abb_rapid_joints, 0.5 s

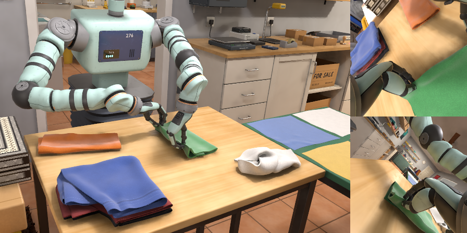R joints 53 43 -50 104 109 -49 -29, 452 8 842, 2 43 -90, 4 90 43, 2, tips 13 34 103, 17 49 105, 3 48 105. L joints 87 6 -35 31 88 -104 -15, 619 5 842, -6 43 -90, -13 89 43, 1, tips 14 -33 104, 18 -48 105, 4 -46 105. Torso joints 192. Base. Camera 1412 -520 1311, -79 49 -37, 51 86 6
T_ROB_R: MoveAbsJ [52.6,43.3,-49.6,104.4,108.6,-48.7,-29.4], vmax, fine, tool0;
T_ROB_R: g_MoveTo 1.9;
T_ROB_R: Set_thumb [12.9,34.0,102.9];
T_ROB_R: Set_index [17.0,48.9,104.8];
T_ROB_R: Set_middle [3.4,48.1,104.7];
T_ROB_L: MoveAbsJ [86.8,5.8,-35.2,31.4,87.6,-104.0,-15.2], vmax, fine, tool0;
T_ROB_L: g_MoveTo 1.2;
T_ROB_L: Set_thumb [14.0,-33.2,103.6];
T_ROB_L: Set_index [18.2,-47.6,104.7];
T_ROB_L: Set_middle [3.7,-46.5,104.6];
Set_torso [191.7];
Set_base [0.0,0.0,0.0];

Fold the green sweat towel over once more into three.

T_ROB_R: MoveAbsJ [52.2,43.2,-50.0,103.9,108.3,-48.8,-29.9], vmax, fine, tool0;
T_ROB_R: g_MoveTo 0.0;
T_ROB_R: Set_thumb [14.3,44.6,98.8];
T_ROB_R: Set_index [17.1,39.6,101.3];
T_ROB_R: Set_middle [3.7,44.5,103.3];
T_ROB_L: MoveAbsJ [86.5,5.3,-35.2,30.4,87.0,-102.3,-16.5], vmax, fine, tool0;
T_ROB_L: g_MoveTo 0.0;
T_ROB_L: Set_thumb [14.0,-45.6,98.9];
T_ROB_L: Set_index [16.9,-38.9,101.5];
T_ROB_L: Set_middle [3.9,-43.5,102.5];
